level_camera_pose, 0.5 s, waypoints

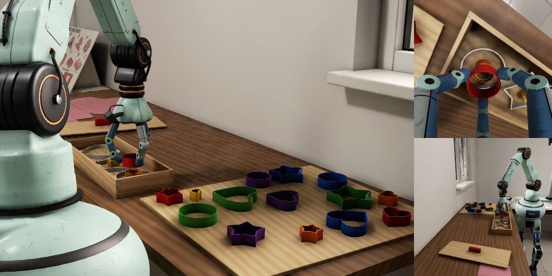R -177 412 1342, -1 100 -2, -55 1 84, 47, tips 0 -30 146, 27 16 146, -28 16 147. Base. Camera 1325, 0 26 97, 100 0 0
R456603585499600498445501584047t500500500i500500500m500500500 B500500500

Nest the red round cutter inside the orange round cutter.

R456605585499600499445500584032t500506498i493495498m507495498
